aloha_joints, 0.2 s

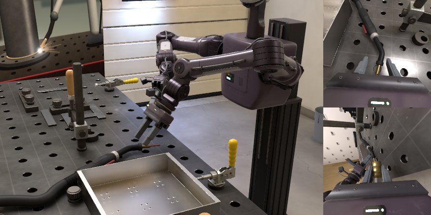R joints 89 65 -96 133 -20 -22 2, 493 -32 92, 62 66 -43, -26 -34 -90, 24. L joints 120 35 -122 106 -57 -18 -20, 615 155 54, 65 3 -76, 4 -100 -1, 54. Torso joints 595. Camera 1109 1347 647, -40 -85 -35, -91 42 1
[2.102, 0.611, -2.129, 1.846, -0.994, -0.320, -0.350, 0.49, 1.555, 1.135, -1.680, 2.325, -0.354, -0.378, 0.035, 0.22, 0.595]

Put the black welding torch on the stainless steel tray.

[2.083, 0.546, -2.119, 1.712, -1.034, -0.304, -0.303, 0.49, 1.573, 0.944, -1.698, 2.298, -0.365, -0.588, 0.084, 0.00, 0.595]
